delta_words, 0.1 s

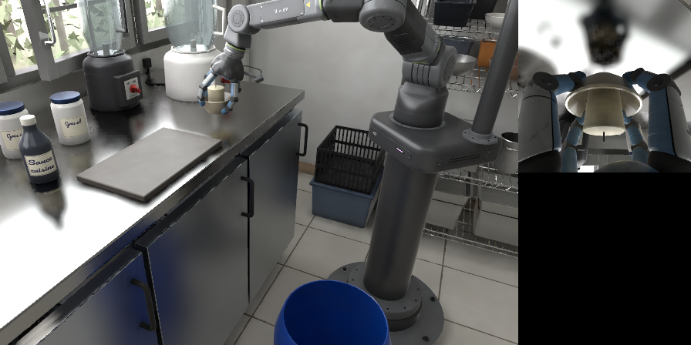R -126 400 1143, -36 93 1, -68 -26 -69, 79, tips 0 -47 146, 45 0 146, 0 49 146, -50 0 146. Camera 1297, 0 49 87, 100 -1 0

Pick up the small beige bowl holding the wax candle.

R right 31 up 37 near 45 cw 2 close 15t500510498i484500496m500484497r516500498
